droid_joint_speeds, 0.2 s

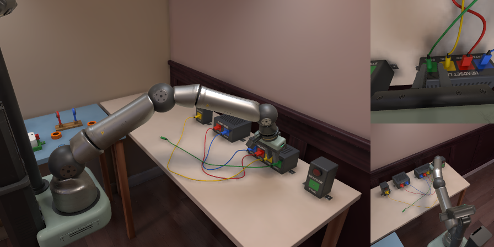R joints 11 57 -36 55 46 60 -47, 726 -305 76, 35 0 -94, 0 100 0, 22. Torso joints 393. Camera -64 -844 698, 50 73 -46, 82 -57 -1

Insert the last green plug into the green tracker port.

[-0.17, -0.50, 0.17, 0.61, -0.07, -0.07, -0.61, 0.80, 0.000]
